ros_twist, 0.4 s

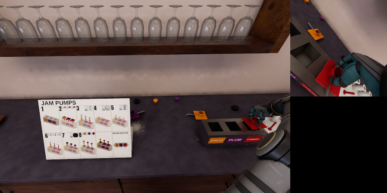R 452 -413 149, -10 -9 -99, 99 -5 -9, 26, tips 12 19 104, 18 57 105, 4 58 105. Base. Camera 25 154 662, 78 -3 -63, -4 -100 0

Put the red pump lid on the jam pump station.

twist: {linear: {x: 0.000, y: 0.001, z: -0.023}, angular: {x: -0.04, y: -0.02, z: -0.13}}
gripper: {position: 0.011}
thumb: {thumb_x: 0.000, thumb_y: 0.000, thumb_z: 0.000}
index: {index_x: 0.000, index_y: 0.000, index_z: 0.000}
middle: {middle_x: 0.000, middle_y: 0.000, middle_z: 0.000}
cmd_vel: {linear: {x: 0.000, y: 0.000}, angular: {z: 0.000}}
